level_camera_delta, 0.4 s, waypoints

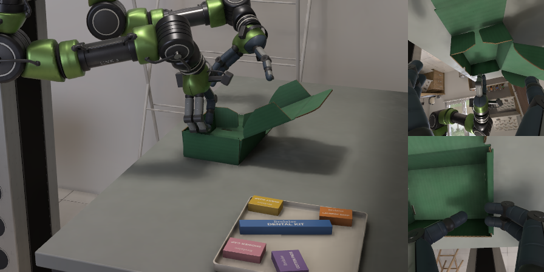R 14 492 1383, 20 98 0, -34 7 -94, 25, tips 0 -21 129, 12 21 130, -12 20 130. L 92 431 1568, -26 72 -64, 79 -22 -57, 126, tips 0 89 137, 12 -88 138, -12 -87 138. Base. Camera 558, 1 35 94, 100 -2 0

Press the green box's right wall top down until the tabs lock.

R498512500505500508507t500500500i500500500m500514509 L524527526490479530500t500500500i500500500m500500500 B500499500
